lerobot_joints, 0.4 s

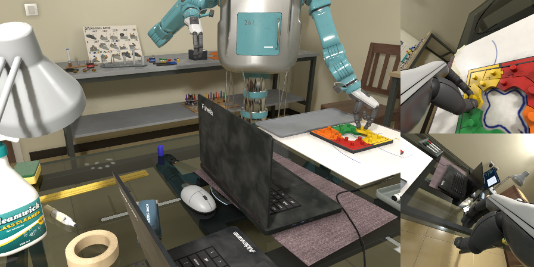R joints 36 46 -24 131 46 -94 33, 439 -229 290, 0 0 -100, 97 26 0, 31, tips 15 24 124, 24 70 125, 6 70 125. L joints 25 20 -14 78 -13 -89 82, 492 403 46, -1 0 -100, -26 -96 0, 2, tips 15 -33 125, 16 -57 126, 7 -43 71. Torso joints 363. Base. Camera 1711 6 469, -91 -16 -37, -17 99 -1
{"right_j1.pos": 35.9, "right_j2.pos": 46.2, "right_j3.pos": -23.6, "right_j4.pos": 131.0, "right_j5.pos": 45.7, "right_j6.pos": -93.9, "right_j7.pos": 32.6, "right_grip.pos": 33, "right_thumb_x.pos": 15.2, "right_thumb_y.pos": 23.8, "right_thumb_z.pos": 124.0, "right_index_x.pos": 23.6, "right_index_y.pos": 70.3, "right_index_z.pos": 124.9, "right_middle_x.pos": 6.1, "right_middle_y.pos": 70.3, "right_middle_z.pos": 125.0, "left_j1.pos": 24.7, "left_j2.pos": 20.0, "left_j3.pos": -13.8, "left_j4.pos": 77.9, "left_j5.pos": -13.3, "left_j6.pos": -89.1, "left_j7.pos": 82.2, "left_grip.pos": 2, "left_thumb_x.pos": 15.3, "left_thumb_y.pos": -33.5, "left_thumb_z.pos": 124.6, "left_index_x.pos": 15.8, "left_index_y.pos": -56.9, "left_index_z.pos": 126.2, "left_middle_x.pos": 6.6, "left_middle_y.pos": -43.3, "left_middle_z.pos": 70.8, "t1.pos": 363.0, "forward.pos": 0.0, "left.pos": 0.0, "turn_left.pos": 0.0}

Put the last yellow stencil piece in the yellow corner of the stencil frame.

{"right_j1.pos": 35.9, "right_j2.pos": 46.2, "right_j3.pos": -23.5, "right_j4.pos": 131.0, "right_j5.pos": 45.7, "right_j6.pos": -93.8, "right_j7.pos": 32.6, "right_grip.pos": 33, "right_thumb_x.pos": 15.3, "right_thumb_y.pos": 23.6, "right_thumb_z.pos": 123.9, "right_index_x.pos": 23.6, "right_index_y.pos": 70.4, "right_index_z.pos": 124.9, "right_middle_x.pos": 6.1, "right_middle_y.pos": 70.3, "right_middle_z.pos": 124.9, "left_j1.pos": 24.4, "left_j2.pos": 19.7, "left_j3.pos": -13.9, "left_j4.pos": 77.0, "left_j5.pos": -13.7, "left_j6.pos": -87.9, "left_j7.pos": 83.0, "left_grip.pos": 0, "left_thumb_x.pos": 15.2, "left_thumb_y.pos": -36.6, "left_thumb_z.pos": 124.0, "left_index_x.pos": 16.0, "left_index_y.pos": -53.4, "left_index_z.pos": 125.2, "left_middle_x.pos": 6.5, "left_middle_y.pos": -43.2, "left_middle_z.pos": 71.1, "t1.pos": 363.0, "forward.pos": -0.1, "left.pos": -0.1, "turn_left.pos": 0.0}
